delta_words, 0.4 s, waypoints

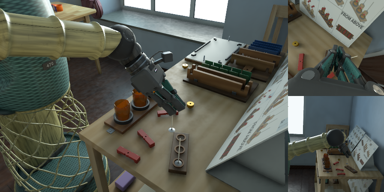R 72 394 506, 62 77 -16, -25 0 -97, 2. Camera 1343, -2 57 82, 100 4 0

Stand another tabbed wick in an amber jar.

R left 73 up 43 away 142 ccw 13 close 2
